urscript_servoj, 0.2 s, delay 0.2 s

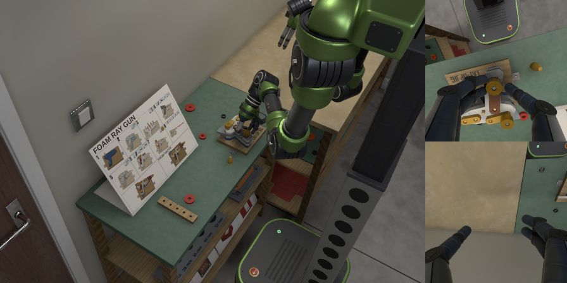R joints 27 -4 128 -32 -86 -127, 421 -460 297, 23 -11 -97, -7 99 -13, 86, tips 0 -52 145, 12 52 147, -12 51 146. L joints -52 7 83 -35 -110 -65, 368 -50 93, -1 -1 -100, 34 94 -1, 29, tips 0 23 146, 12 -23 147, -12 -22 147. Torso joints 828. Base. Camera -116 1025 1281, 35 -59 -73, -84 -54 3
servoj([0.4726, -0.0670, 2.2375, -0.5667, -1.5062, -2.2094]) # right
rq_move(80) # right
set_thumb([0.000, -0.052, 0.145]) # right
set_index([0.012, 0.052, 0.147]) # right
set_middle([-0.012, 0.051, 0.146]) # right
servoj([-0.9005, 0.1241, 1.4542, -0.6057, -1.9206, -1.1276]) # left
rq_move(197) # left
set_thumb([0.000, 0.023, 0.146]) # left
set_index([0.012, -0.023, 0.147]) # left
set_middle([-0.012, -0.022, 0.147]) # left
set_torso([0.828])
set_base([0.000, 0.000, 0.0000])

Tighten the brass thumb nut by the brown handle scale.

servoj([0.4715, -0.0668, 2.2376, -0.5675, -1.5067, -2.2089]) # right
set_index([0.012, 0.051, 0.147]) # right
servoj([-0.8999, 0.1236, 1.4548, -0.6055, -1.9193, -1.1296]) # left
rq_move(244) # left
set_thumb([0.000, 0.016, 0.146]) # left
set_index([0.012, -0.015, 0.147]) # left
set_middle([-0.012, -0.016, 0.146]) # left
set_base([0.000, 0.000, -0.0002])
